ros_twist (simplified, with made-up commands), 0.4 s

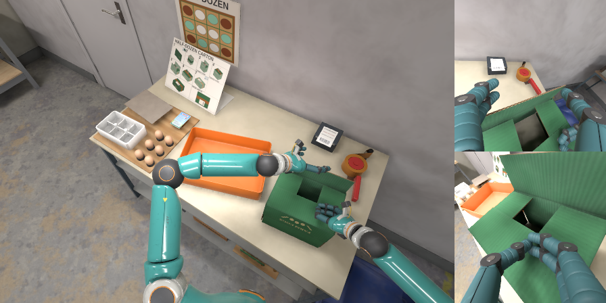R 537 -127 215, 52 58 -63, 60 -77 -20, 0, tips 0 -5 143, 12 5 145, -12 3 144. L 653 -45 335, 66 -60 -45, -53 -80 28, 101, tips 0 59 147, 12 -59 148, -12 -59 148. Base. Camera 75 44 1117, 52 23 -83, 39 -92 -1

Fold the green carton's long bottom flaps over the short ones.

right_twist: {linear: {x: 0.000, y: 0.000, z: 0.000}, angular: {x: 0.00, y: 0.00, z: 0.00}}
right_gripper: {position: 0.000}
right_thumb: {thumb_x: 0.000, thumb_y: 0.000, thumb_z: 0.000}
right_index: {index_x: 0.000, index_y: 0.000, index_z: 0.000}
right_middle: {middle_x: 0.000, middle_y: 0.000, middle_z: 0.000}
left_twist: {linear: {x: 0.003, y: -0.002, z: -0.014}, angular: {x: -0.05, y: -0.05, z: -0.05}}
left_gripper: {position: 0.109}
left_thumb: {thumb_x: 0.000, thumb_y: 0.000, thumb_z: 0.000}
left_index: {index_x: 0.000, index_y: 0.000, index_z: 0.000}
left_middle: {middle_x: 0.000, middle_y: 0.000, middle_z: 0.000}
cmd_vel: {linear: {x: 0.000, y: 0.000}, angular: {z: 0.000}}
